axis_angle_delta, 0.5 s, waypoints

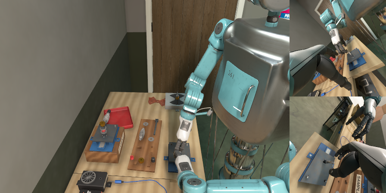R 336 -21 112, 2 -33 -94, 60 76 -26, 46, tips 15 17 124, 24 78 125, 6 77 125. L 403 138 131, -6 -44 -90, 11 89 -44, 96, tips 15 12 123, 24 -105 124, 6 -106 125. Base. Camera 657 649 825, -20 -82 -53, -97 25 -3

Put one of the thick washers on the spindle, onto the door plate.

right position: 0.0 0.0 1.5; rotation: -0.83 0.50 -0.25 0.2; gripper: 4.6; thumb: 0.0 -0.1 0.0; index: -0.1 0.1 0.0; middle: 0.0 0.0 0.0
left position: 0.0 0.0 0.0; thumb: 0.0 0.0 0.0; index: -0.1 0.0 0.0
